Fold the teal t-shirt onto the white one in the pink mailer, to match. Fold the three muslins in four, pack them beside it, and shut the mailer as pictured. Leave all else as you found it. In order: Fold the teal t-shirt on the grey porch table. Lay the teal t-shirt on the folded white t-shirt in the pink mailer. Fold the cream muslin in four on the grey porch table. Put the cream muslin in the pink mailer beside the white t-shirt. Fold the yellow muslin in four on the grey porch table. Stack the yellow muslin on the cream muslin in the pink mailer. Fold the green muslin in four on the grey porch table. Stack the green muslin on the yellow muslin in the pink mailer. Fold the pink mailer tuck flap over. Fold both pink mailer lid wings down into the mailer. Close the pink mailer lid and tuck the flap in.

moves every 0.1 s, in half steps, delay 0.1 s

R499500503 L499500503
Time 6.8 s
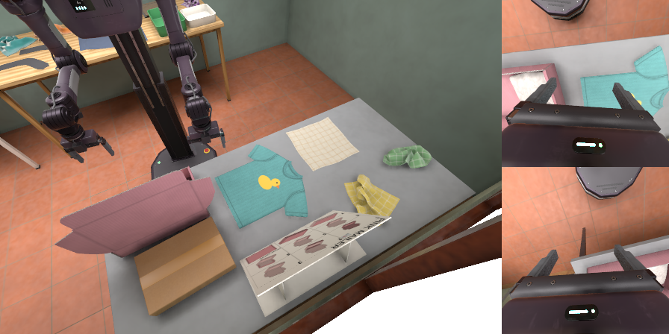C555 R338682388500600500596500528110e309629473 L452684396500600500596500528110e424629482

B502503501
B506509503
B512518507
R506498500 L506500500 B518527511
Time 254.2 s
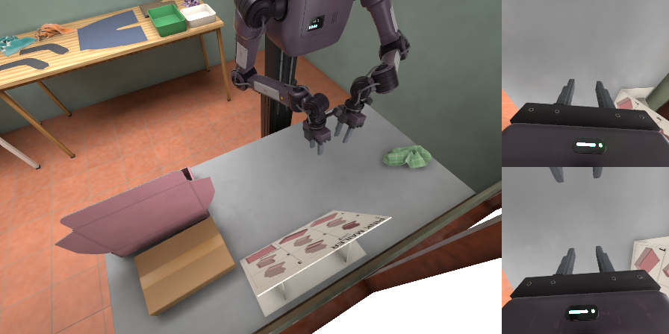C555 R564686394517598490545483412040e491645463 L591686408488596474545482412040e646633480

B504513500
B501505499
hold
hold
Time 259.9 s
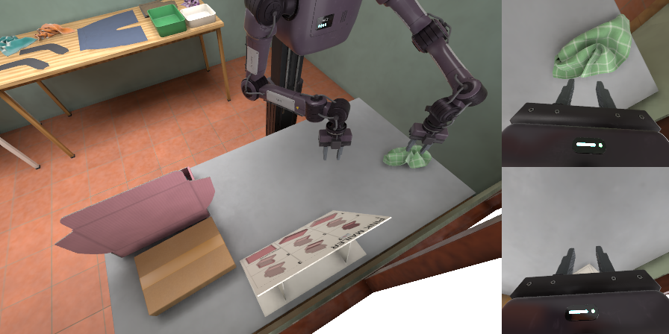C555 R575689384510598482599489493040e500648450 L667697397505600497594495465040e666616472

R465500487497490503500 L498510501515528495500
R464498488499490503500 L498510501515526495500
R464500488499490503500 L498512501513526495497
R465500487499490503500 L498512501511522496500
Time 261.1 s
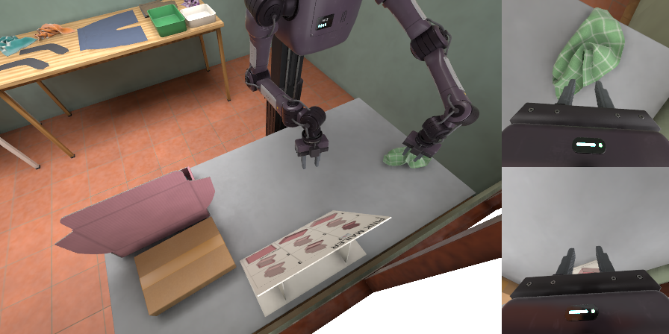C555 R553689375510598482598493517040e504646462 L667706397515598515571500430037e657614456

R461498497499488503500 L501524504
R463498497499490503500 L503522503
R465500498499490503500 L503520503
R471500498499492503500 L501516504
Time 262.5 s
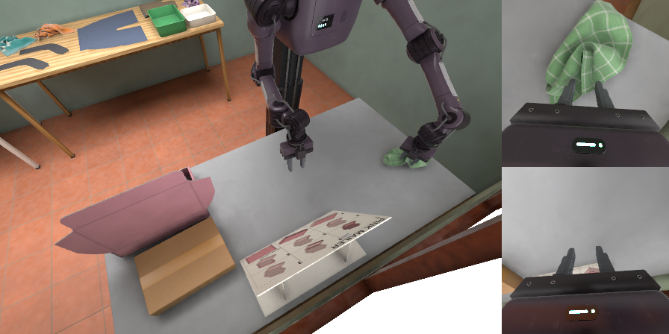C555 R540689374509598482595497530040e510646467 L668714398514598515571500430037e655616455

L501498497498500501488
R499500503 L502500499
L503500501500500500494
L502498499
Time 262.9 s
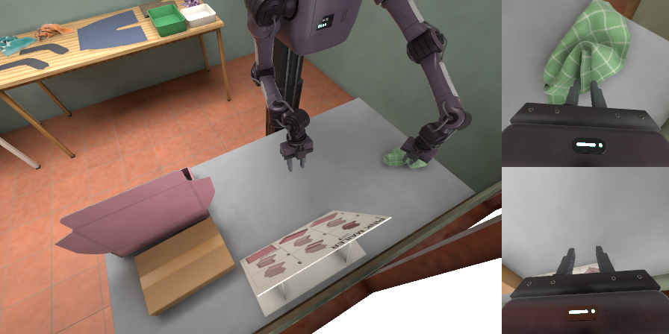C555 R540689374509598482595497530040e510646467 L669715397514598515571500430020e655615454

L501498497499500498496
L501500497
L500500500500500500497
L502498499
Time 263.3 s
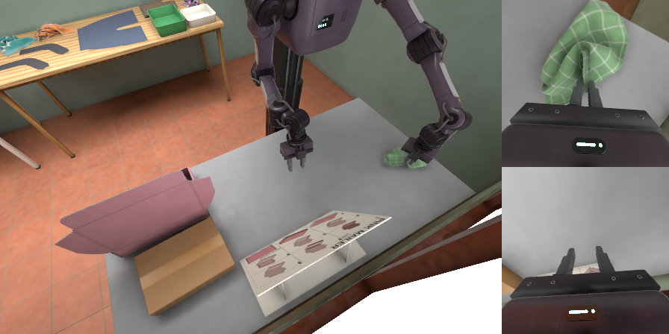C555 R540689374509598482595497530040e510646467 L669715396515598515571500430010e654615454

L502498499500500500495
L502498499
L502498499
hold
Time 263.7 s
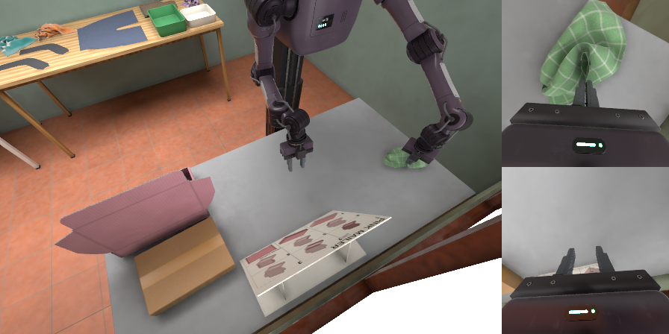C555 R540689374509598482595497530040e510646467 L670715396515598515571500430002e653615453

hold
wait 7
L500498500500500500510
L501498497500500500507
L499494496
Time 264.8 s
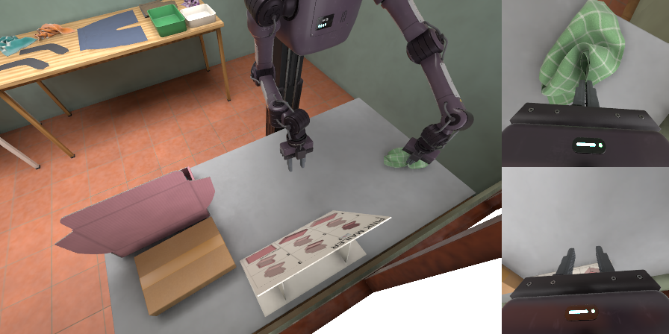C555 R540689374509598482595497530040e510646467 L670714396515598515571500430002e653615452

L494492496
L492490495
L492490496
L494490496
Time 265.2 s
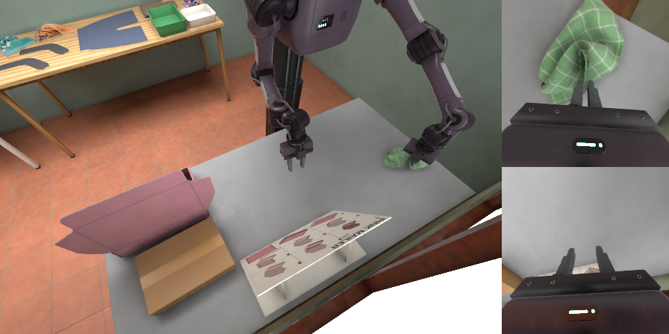C555 R540689374509598482595497530040e510646467 L670713394515598515571500430008e653614451

L494492496
hold
L498498501
hold
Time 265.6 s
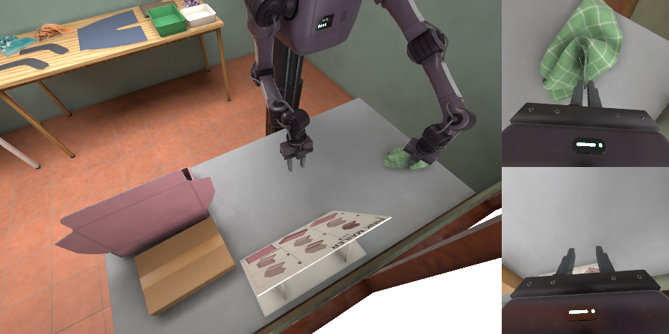C555 R540689374509598482595497530040e510646467 L669712393515598515571500430008e652613450

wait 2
L501502502
hold
L499502503
hold
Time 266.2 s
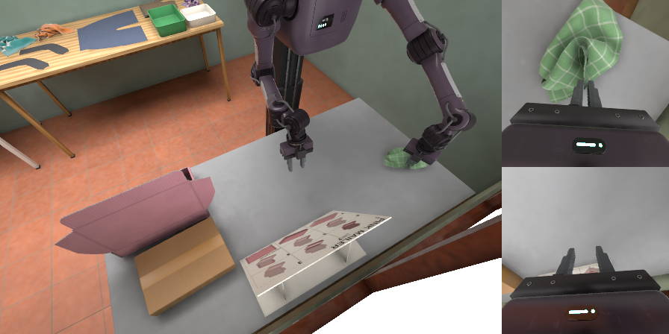C555 R540689374509598482595497530040e510645467 L669712393515598515571500430008e652613450

L499500503500500500492
hold
hold
hold
hold
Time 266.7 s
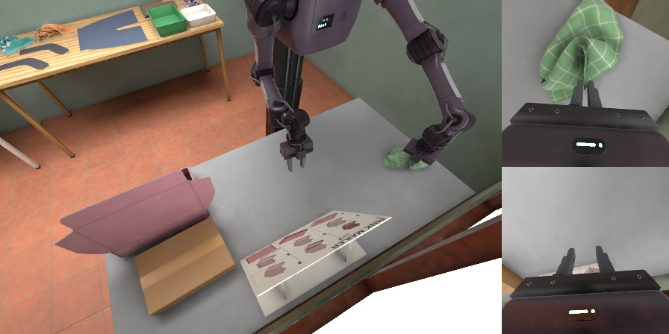C555 R540689374509598482595497530040e510645467 L669713393515598515571500430002e652614450

hold
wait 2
L495486498
L490472495
L486460492
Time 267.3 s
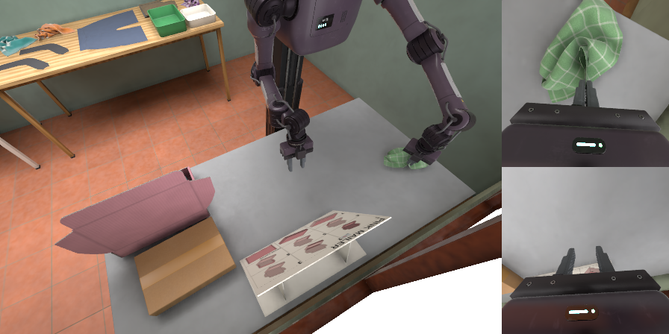C555 R540689374509598482595497530040e510646467 L668712393515598515571500430002e652613450

L485456493
L484454491
L485456493
L487464494e505480490
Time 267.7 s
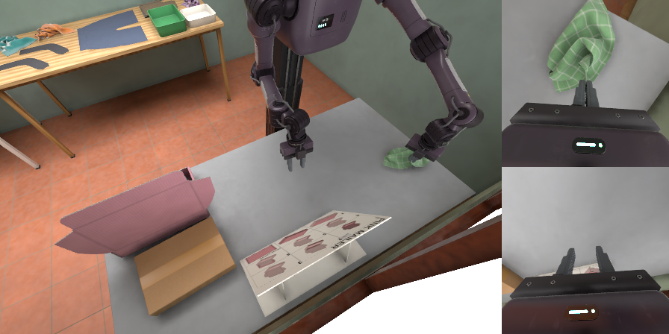C555 R540689374509598482595497530040e510645467 L665702391515598515571500430002e654611450

L492474495e506476487
L495486498e503484490
hold
hold
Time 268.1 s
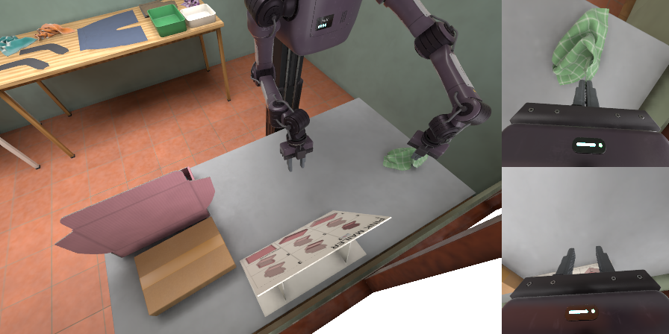C555 R540689374509598482595497530040e510646467 L664697389515598515571500430002e655608449

hold
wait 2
L493478498491506499500e528480511
L485456495485512499500e548470527
L478440497483516500500e551466535
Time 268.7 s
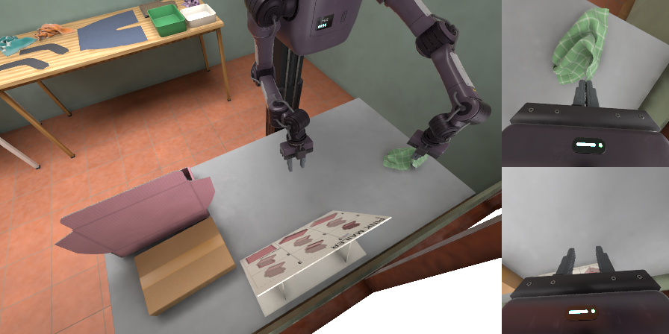C555 R540689374509598482595497530040e510646467 L663695388515598512570498429002e658606450

L473434495481520501500e549460535
Re511502494 L469430490479522501500e546452532
L465428487477524502500e543448529
L463428486477524502500e535446526
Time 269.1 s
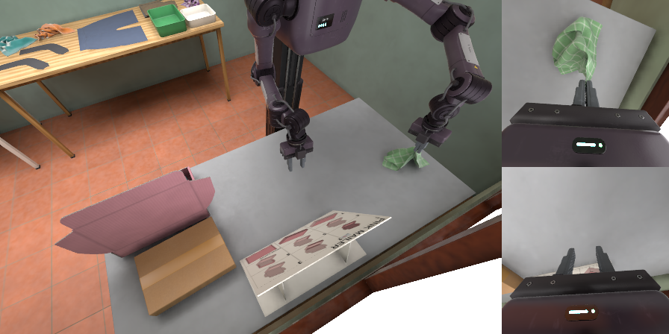C555 R540689374509598482595497530040e511646467 L658681387516599495559486421002e669597458

L463430486480524503500e527448522
L462436484482522502500e519462517
L462440482484522504500e514476514
L459442481484522504500
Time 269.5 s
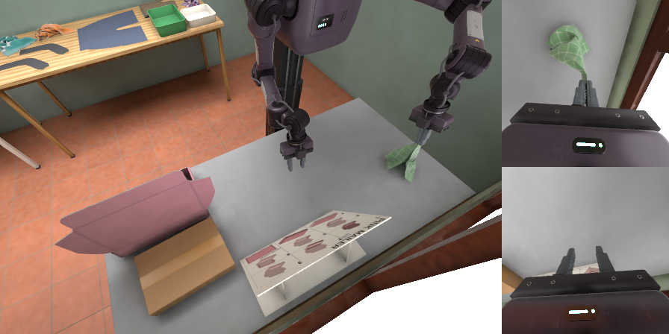C555 R540689374509598482595497530040e511646467 L650666383512597477545474414002e675586463

L456442480486522503500
L454442479487524505500
L451442477487524505500
L451444475487524505500
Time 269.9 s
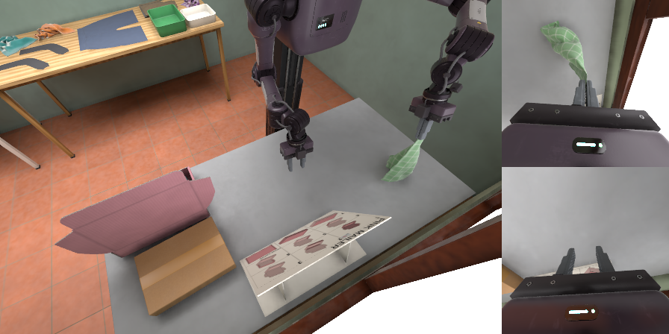C555 R540689374509598482595497530040e511646467 L640653378504594465530466411002e677583464

L449448476489524504500
L449454476489524504500
L449458476487524505500
L449464476487524505500
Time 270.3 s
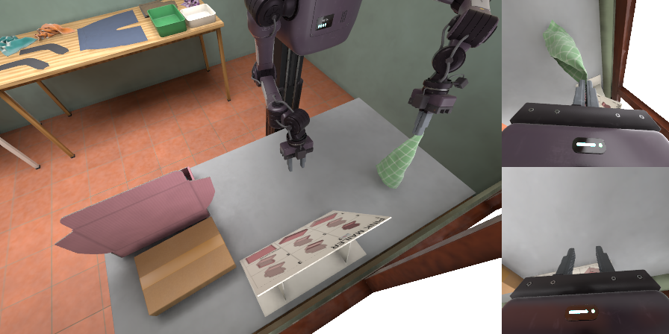C555 R540689374509598482595497530040e511646467 L629642373494590457515458410002e676580462

L449470478487524505500e497492492
L449476476485526505500e495504493
L447480472484528508500e494520494
L447482470484528508500
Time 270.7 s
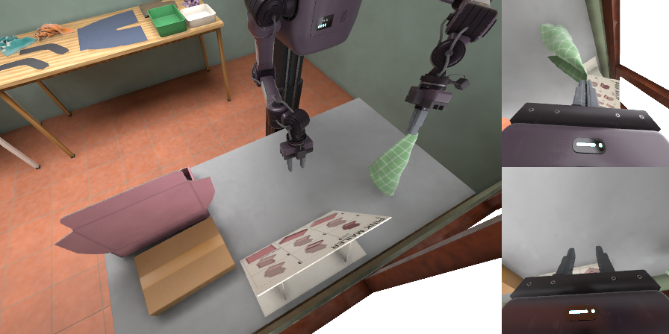C555 R540689374509598482595497530040e511646467 L618635367482585450500449414002e675580460

L445482471482530509500
L447482472484530508500
L454486474486526507500
L463490480488520507500
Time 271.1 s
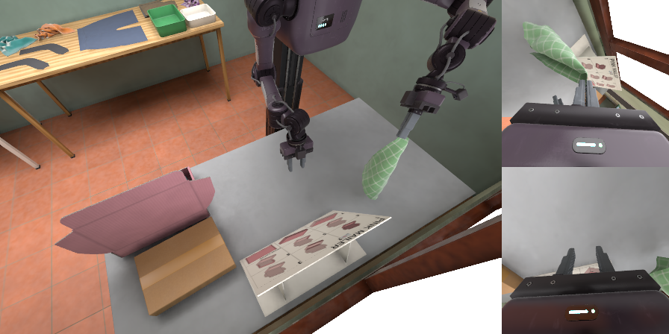C555 R540689374509598482595497530040e511646467 L607631360465577446485439422002e673583458

L474494486491516503500
L485496495
L494498502498502501500
hold
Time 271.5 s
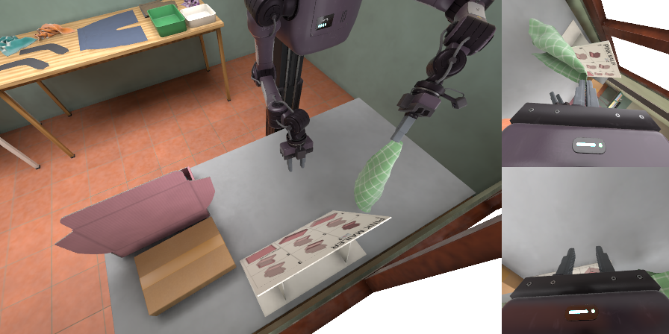C555 R540689374509598482595497530040e511646467 L601630356456572446478433429002e671585456

hold
hold
hold
hold
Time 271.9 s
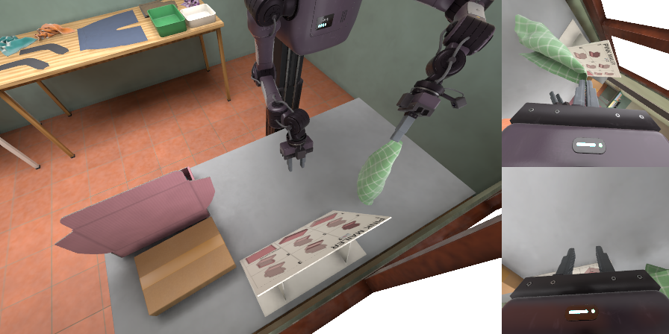C555 R540689374509598482595497530040e511646467 L601630356456572446478433429002e672585456

L501500502
hold
L499500503
hold
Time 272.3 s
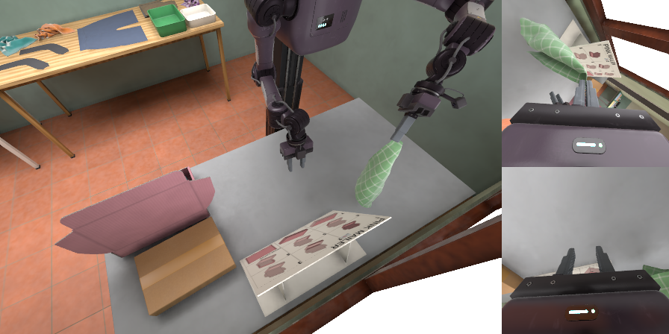C555 R540689374509598482595497530040e511646467 L601630356456572446478433429002e672585456

hold
hold
hold
hold
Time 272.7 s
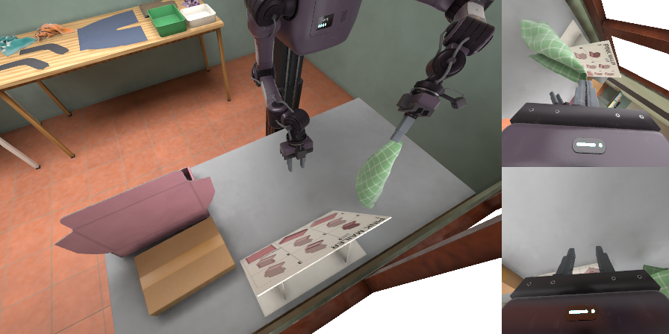C555 R540689374509598482595497530040e511646467 L601630356456572446478433429002e672585456

hold
hold
hold
hold
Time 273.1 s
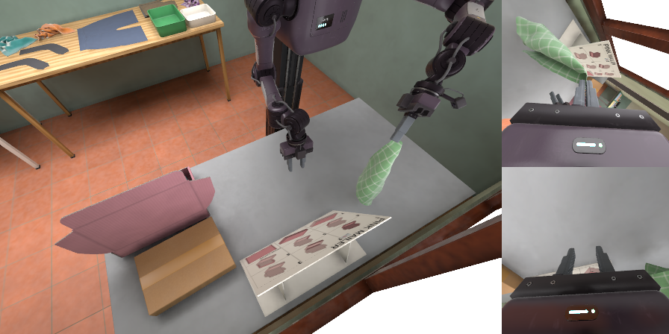C555 R540689374509598482595497530040e511646467 L601630356456572446478433429002e672585456

hold
hold
hold
hold
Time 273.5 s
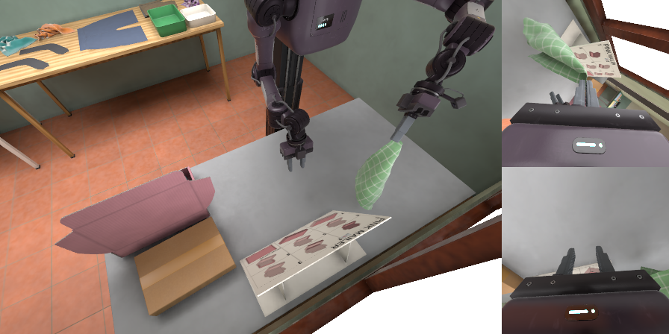C555 R540689374509598482595497530040e511646467 L601630356456572446478433429002e672585456

hold
hold
hold
hold
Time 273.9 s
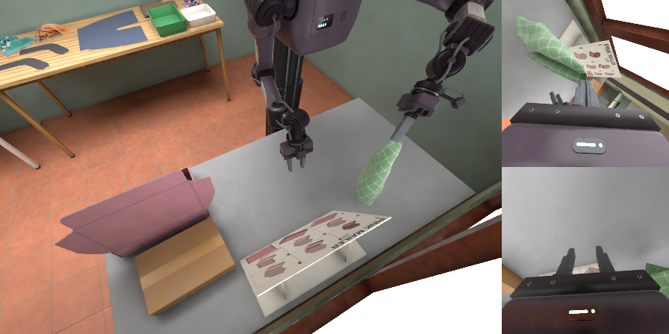C555 R540689374509598482595497530040e511646467 L601630356456572446478433429002e672585456

hold
hold
hold
hold
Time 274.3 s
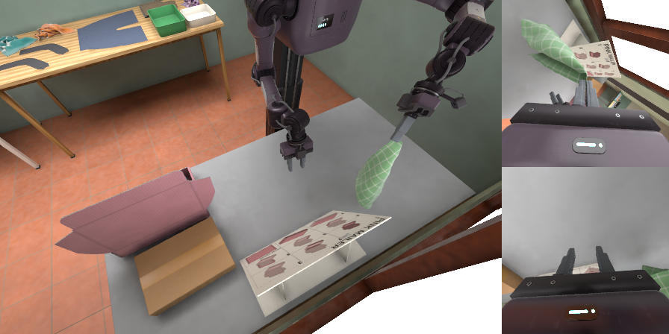C555 R540689374509598482595497530040e511646467 L601630356456572446478433429002e672585456

hold
hold
hold
hold
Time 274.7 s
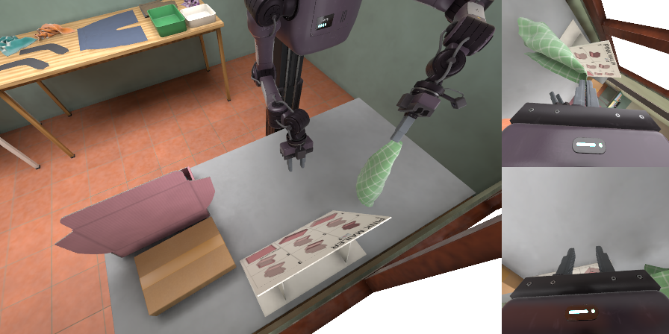C555 R540689374509598482595497530040e511646467 L601630356456572446478433429002e672585456

hold
hold
hold
hold
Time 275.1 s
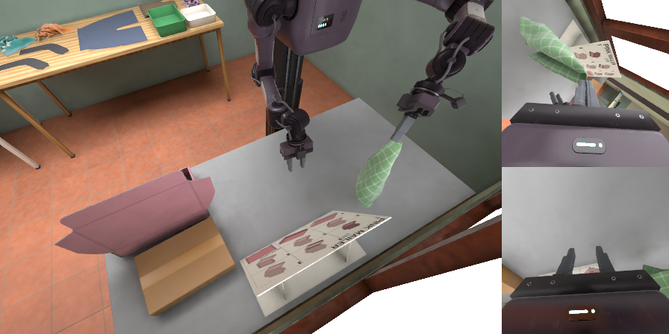C555 R540689374509598482595497530040e511646467 L601630356456572446478433429002e672585456

hold
hold
hold
hold
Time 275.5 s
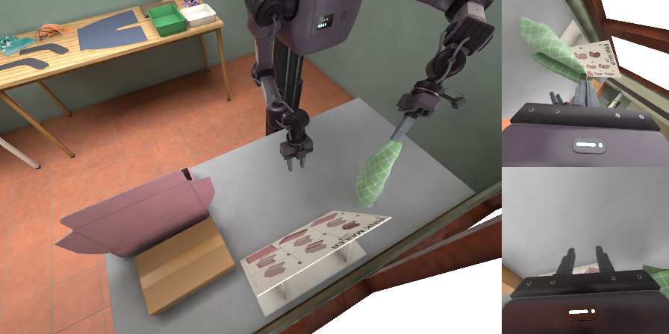C555 R540689374509598482595497530040e511646467 L601630356456572446478433429002e672585456

hold
hold
hold
hold
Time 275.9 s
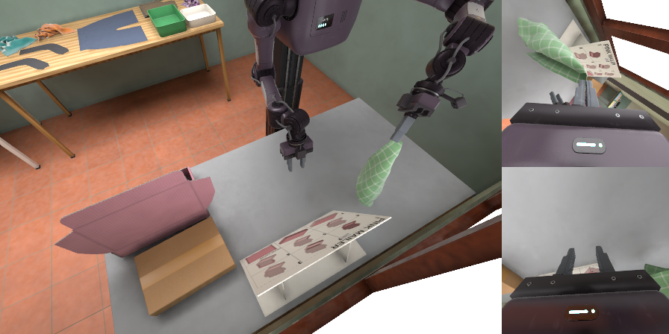C555 R540689374509598482595497530040e511646467 L601630356456572446478433429002e672585456

hold
hold
hold
hold
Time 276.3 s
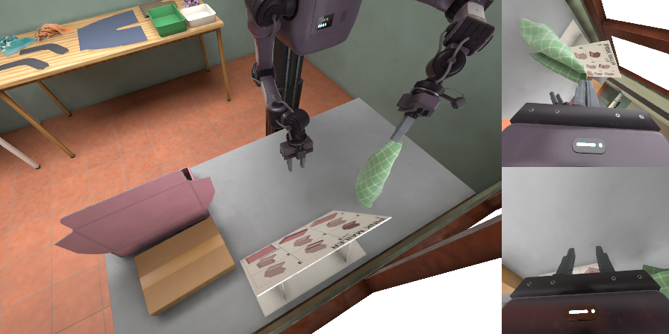C555 R540689374509598482595497530040e511646467 L601630356456572446478433429002e672585456

hold
hold
hold
hold
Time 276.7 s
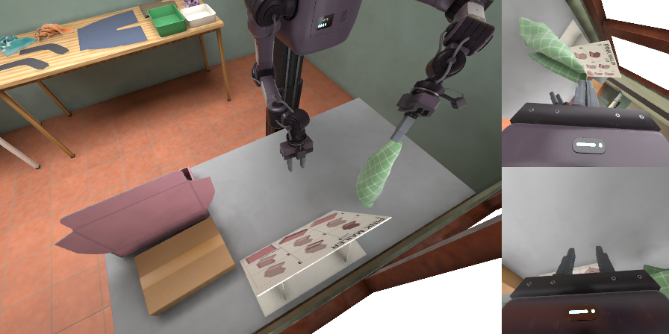C555 R540689374509598482595497530040e511646467 L601630356456572446478433429002e672585456

hold
R501500502499498498500
R503498501497494497500 L504498505500494500500
R508498504492488496500 L509498507501486502500
R512498504490486497500 L512498509503480501500
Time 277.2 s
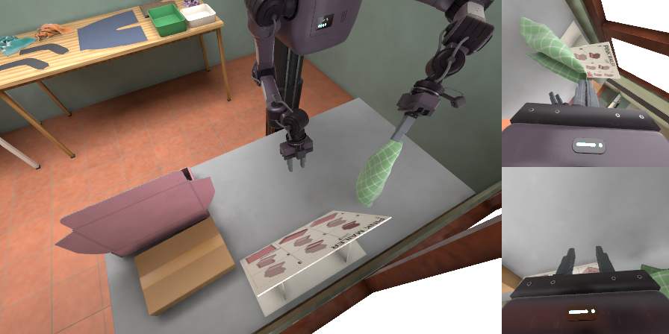C555 R540689374511597480594496533040e511645467 L602630357458572445481433428002e672585456

R514498503490484495503 L512496510503478501500
R513498502489482493500 L514496510501476502500
R516496503487480494500 L516498509501474502500
R518496504486480492500 L517498511503472503500
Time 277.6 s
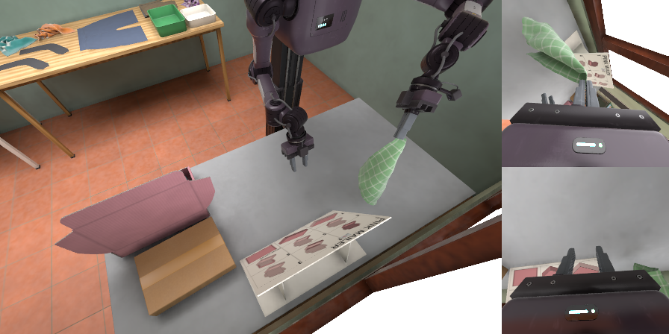C555 R544688374518595474589496546041e507645469 L605629358467572439494434425002e673586459

R518498504486478492500 L517496511503470503500
R520498503486478492500 L519498510503470503500
R520496503486478492500 L519498510501470504500e500494500
R520496503486478490500 L519498512501468504500
